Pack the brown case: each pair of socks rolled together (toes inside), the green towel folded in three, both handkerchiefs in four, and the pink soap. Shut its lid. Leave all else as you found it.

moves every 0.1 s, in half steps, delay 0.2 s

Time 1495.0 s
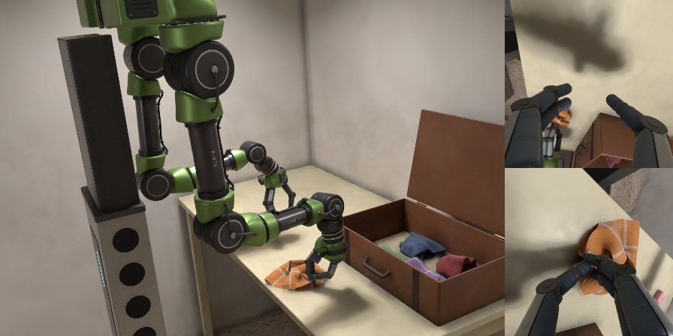C518 R528694579458586528428449548000t500494646i512502647m488503648e469625522 L510673652513596475577506564050t500534646i512467647m488467647e411625616

R491448509502512502500 L472496528480462504500
R493448509502512502500 L470496528477462506500
R493446509502512502500 L470496528477462506500
R493444513504518504500 L470498526479464506500
R491440517507528507500 L472498522482466504500
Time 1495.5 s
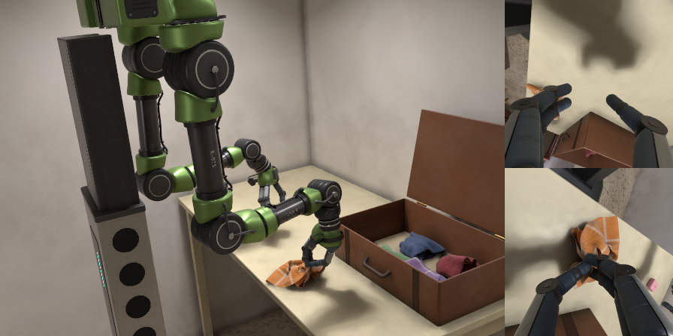C518 R526683581460585533433448553000t500494646i512502647m488503648e467625521 L504673657518592464558520579050t500534646i512467647m488467647e412625615

R490436521511536507500 L472498518482470504500
R490434523513542507500 L473498516482470504500
R490432525513544507500 L473500516484470505500
R488432527513546509500 L473500516484470505500
R488434527513546509500 L473500514484470505500
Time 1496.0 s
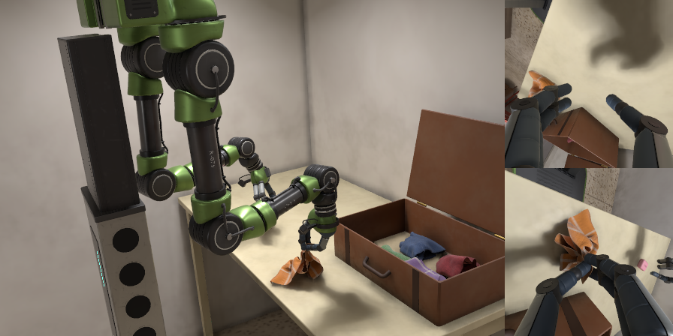C518 R525672585464582544446443562000t500494646i512502647m488503647e466625520 L499672661524587457539532586050t500534646i512467647m488467647e413625615

R488434527513544509500 L473500514484472505500
R488434527513544509500 L473500514484470505500
R488432527513544507500 L473500514482470504500
R489436531513544507500 L473500512482470504500
R491442541514542503500 L473502510482470504500
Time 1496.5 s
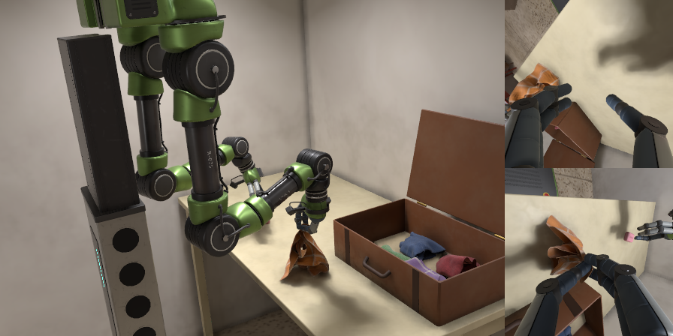C518 R523657592478575562474434570000t500494646i512502647m488502647e464625518 L493673665532582452518544588050t500534646i512467647m488467647e413624613

R492448549514542501500 L473502508484472505500
R491450555514540499500 L473502506484472505500
R491450557514540499500 L474502504484470505500
R491450557514540499500 L474502504484470505500
R493450558514540499500 L474504504482470504500
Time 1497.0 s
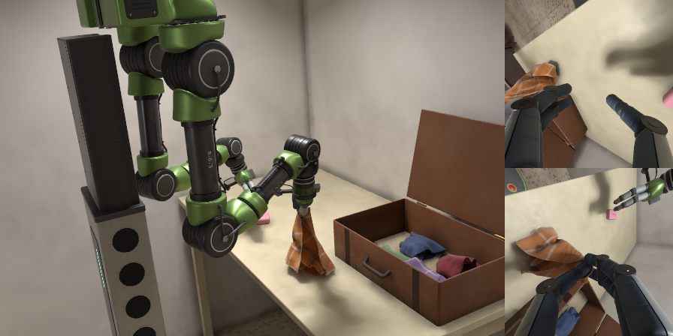C518 R522647600495569572494428569000t500494646i512502647m488502647e463625517 L489673667539577450500554584050t500534646i512467647m488467647e413624612

R493450558512540501500 L475502506482470502500
R493450560512540499500 L476504504482470502500
R493450560514542499500 L476502504484470505500
R491460555512538499500 L476504502484470505500
R492472549508534501500 L478502500482468504500
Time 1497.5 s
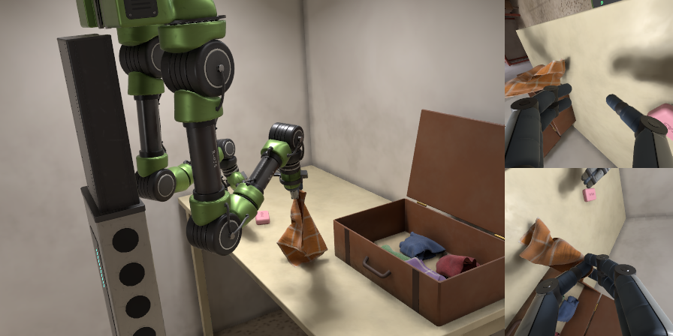C518 R521636614519562576514422561000t500494646i512502647m488502647e467625520 L484674668549571450480565573050t500534646i512467647m488467647e413624610

R492486544504530500500 L482504499480466504500
R493496540502528500500 L484504497477464506500
R493498540502526500500 L484504495477464506500
R493500540500526500500 L484504495477462506500
R493498542500526500500 L484502495480464504500
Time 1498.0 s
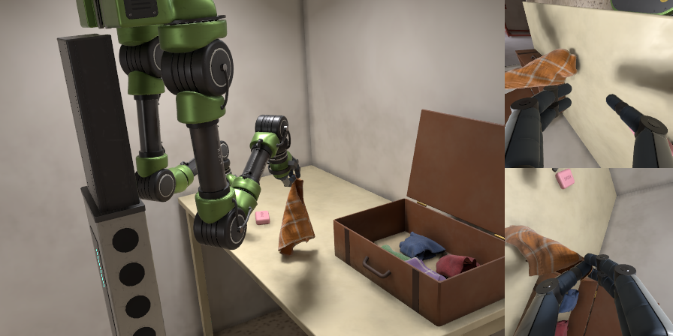C518 R520631624537559572527419552000t500494646i512502647m488502647e470625526 L480674668558566453462573556050t500534646i512467647m488467647e414624608

R491498539500526500500 L486502497480462504500
R493498534500520500500 L488502497482470504500
R494498520 L492500497488480503500
hold
R498498500502502500500
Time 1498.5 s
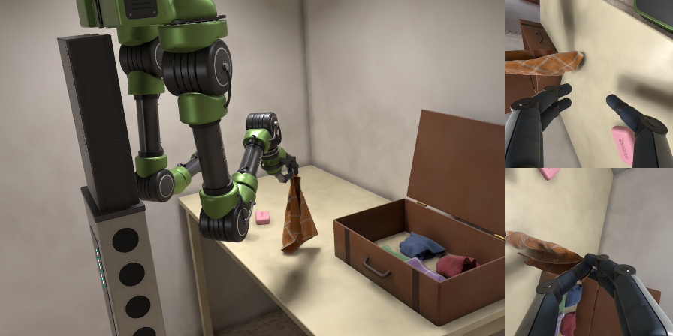C518 R519631631548559565535419547000t500494646i512502647m488502647e472624532 L478675668567562459449578536050t500534646i512467647m488467647e413624606

hold
hold
hold
hold
R500500496
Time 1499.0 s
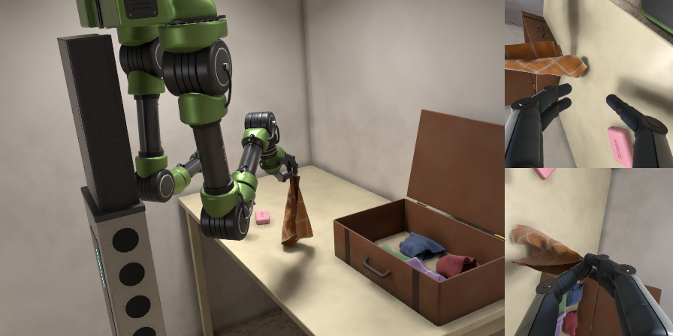C518 R519631632549559564536419546000t500494646i512502647m488502647e472624533 L478675668568562460447579531050t500534646i512467647m488467647e413624606

hold
hold
hold
hold
hold
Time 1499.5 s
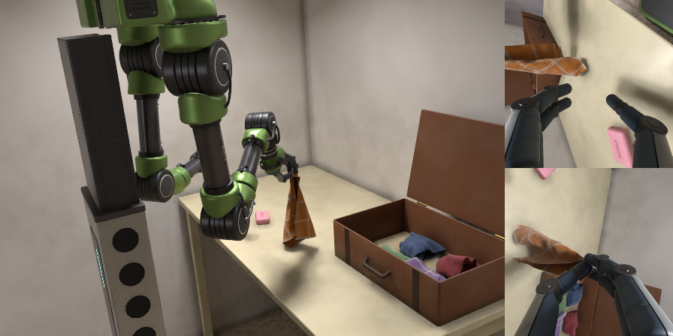C518 R519631632549559564536419546000t500494646i512502647m488502647e472624533 L478675668568562460447579531050t500534646i512467647m488467647e413624606

hold
hold
hold
hold
hold
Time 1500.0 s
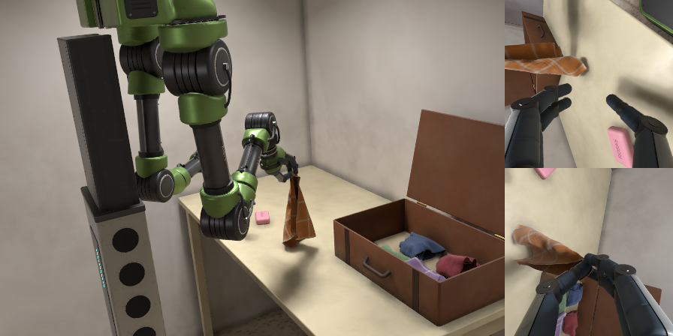C518 R519631632549559564536419546000t500494646i512502647m488502647e472624533 L478675668568562460447579531050t500534646i512467647m488467647e413624606

hold
R498496498500512498500
R498492500502524496500
R498490500504534494500
R496490502506538495500
R496490502506538497500
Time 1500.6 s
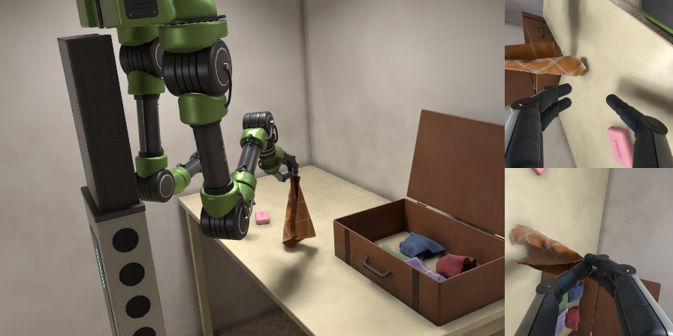C518 R520631632556557559539418542000t500495646i512502647m488502647e472624534 L478675668568562460447579531050t500534646i512467647m488467647e413624606

R498488502506538497500
R498488500504538496500
R498488500504538496500
R498492500506538497500
R498496502506538497500
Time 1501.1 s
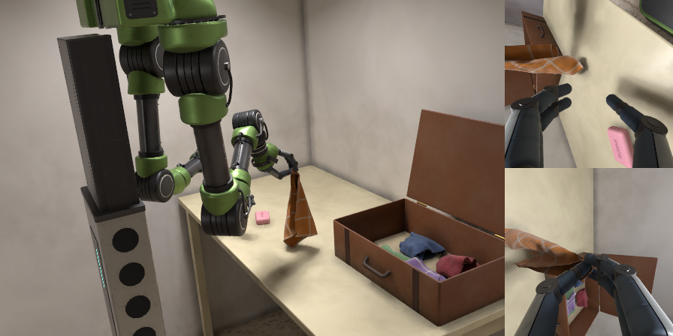C518 R520629632572554544546416527000t500495646i512502647m488502647e471624538 L478675668568562460447579531050t500534646i512467647m488467647e413624606

R498498502508536499500
R498498502508536499500
R500498500508536499500
R500500500506536499500
R500498500506536499500
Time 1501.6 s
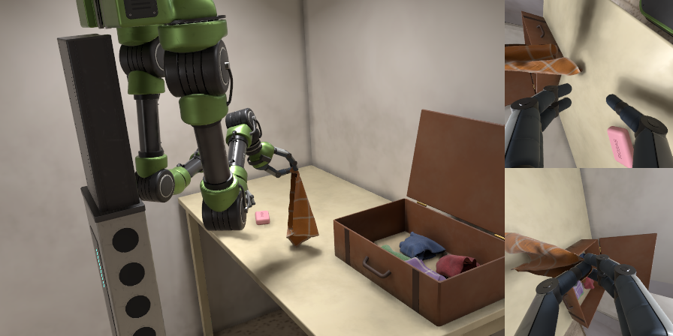C518 R520628633581551528550414512000t500495646i512502647m488502647e471623542 L478675668568562460447579531050t500534646i512467647m488467647e413624606

R498498502508538501500
R498500500508538501500
R498500502510536503500
R498500500510536503500
R498500500510536503500
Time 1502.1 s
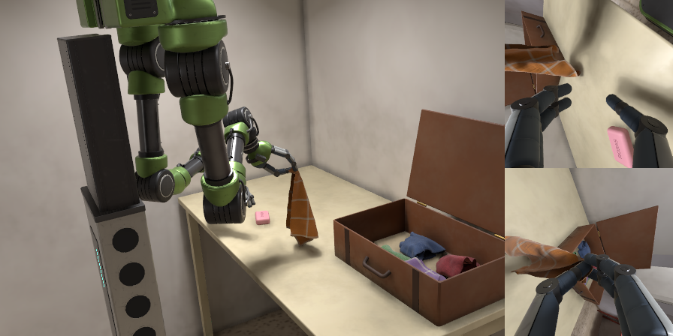C518 R520628633586550507550414492000t500495646i512502647m488502647e471621550 L478675668568562460447579531050t500534646i512467647m488467647e413624606

R500500500510536503500
R500500500510536503500
R500500500510538503500
R500500500510536503500
R500500498506526500500
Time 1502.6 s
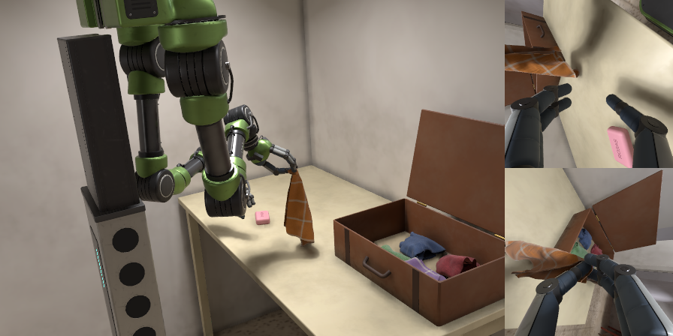C518 R520629633584552488548416474000t500495646i512502647m488501647e472618556 L478675668568562460447579531050t500534646i512467647m488467647e413624606

hold
hold
hold
hold
hold
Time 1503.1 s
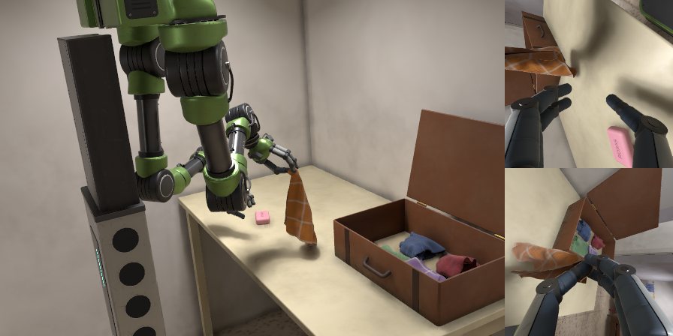C518 R520629633582553480545417466000t500495646i512502647m488501647e472617559 L478675668568562460447579531050t500534646i512467647m488467647e413624606

R498500498
hold
hold
hold
hold
hold
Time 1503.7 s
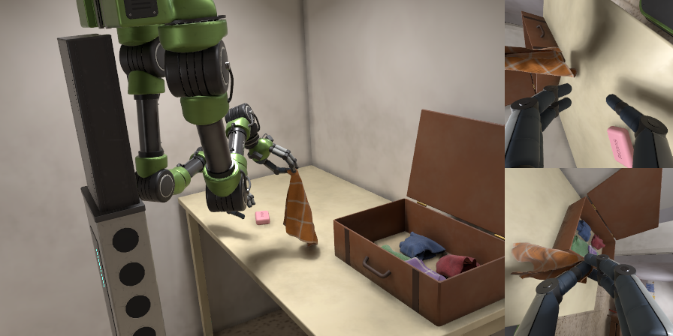C518 R520629633583553480545417466000t500495646i512502647m488501647e472617559 L478675668568562460447579531050t500534646i512467647m488467647e413624606

hold
hold
L505500492490490497500t500495500i500505500m500505500
L511500485479480492500
L516500481469470489500t500494500i500506500m500506500
L518500479465466491500t500494500i500506500m500506500
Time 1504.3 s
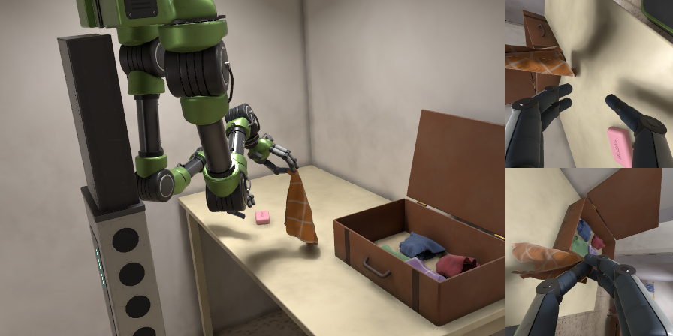C518 R520629633583553480545417466000t500495646i512502647m488501647e472617559 L479675667570559460447581526044t500531646i512470647m488470647e414624606

L518500479464466493500t500496499i500503499m500503499
L520500478464466493500t500491497i500507498m500507498
L520498478464468493500t500499500i500501500m500501500
L520498478462470495500
L520498480462472495500m500499501
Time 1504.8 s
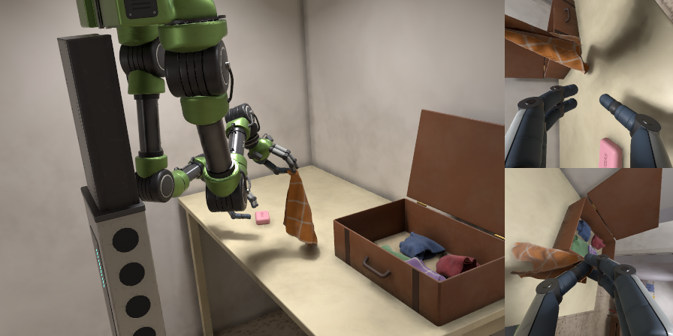C518 R520629633583553480545417466000t500495646i512502647m488501647e472617559 L483675663582545465450586492028t500522644i512477646m488477646e414623604

L520500480462472497500
L520500480460474499500
L520498478460476499500
L520498478460478499500
L520498478460478501500
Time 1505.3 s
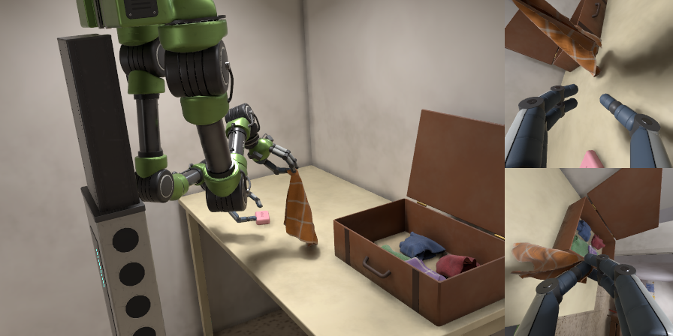C518 R520629633583553480545417466000t500495646i512502647m488501647e472617559 L487675660589534471456580460032t500525646i512476647m488476647e413623604

L520498480460480501500
L520498480460482503500
L520498480460484503500
L520498480459486505500
L520498480459486505500
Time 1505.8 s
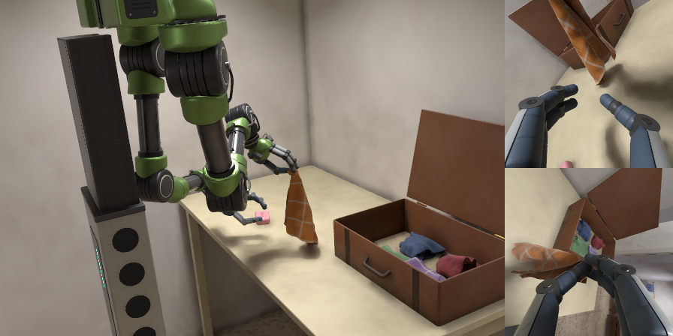C518 R520629633583553480545417466000t500495646i512502647m488501647e472617559 L492675656593527476463565433032t500525646i512476647m488476647e413623605

L520498480459488505500
L520498478459490507500
L520498478459492507500
L522498480459492509500
L522498480461494509500
